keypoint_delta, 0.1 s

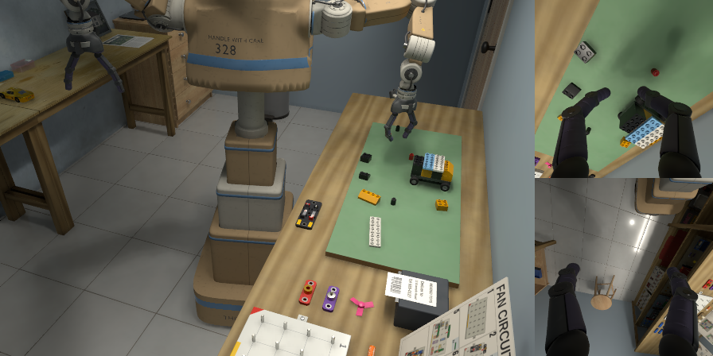R -470 488 1148, 0 100 0, 99 0 -11, 126, tips 0 -74 146, 0 74 147. L 453 761 1362, -1 100 -1, 94 1 35, 40, tips 0 28 146, 0 -28 147. Base. Camera 892, 0 57 82, 100 0 0

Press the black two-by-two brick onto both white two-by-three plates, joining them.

R500500500 L476517525490500511510500491t500500500i500500500 B500500500
